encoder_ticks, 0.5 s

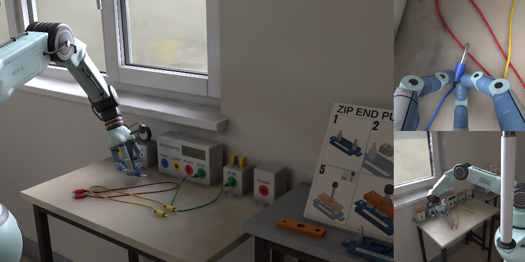R joints -24 63 67 147 -60 51, 555 145 35, 1 -46 -89, -99 10 -6, 5, tips 0 -15 146, 6 7 145, -4 6 143. Torso joints 286. Base. Camera -389 -1087 653, 68 67 -30, 70 -72 -3
1775,2761,2805,3723,1361,2631,5,0,-15,146,6,7,145,-4,6,143,286,0,0,2048

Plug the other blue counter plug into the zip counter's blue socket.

1776,2788,2789,3719,1371,2637,17,0,9,132,-18,-10,124,17,-10,125,286,0,0,2048
